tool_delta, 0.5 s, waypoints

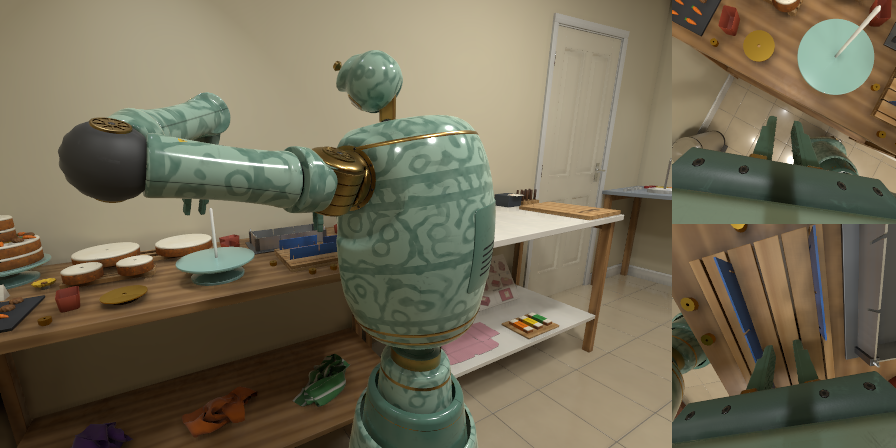R -72 266 1112, -1 100 0, -42 -1 91, 26. L -322 115 696, -32 92 23, 75 10 65, 22. Base. Camera 1222, -1 22 97, 100 3 0

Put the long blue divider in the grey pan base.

R478444508501499500500 L500500500 B500500500
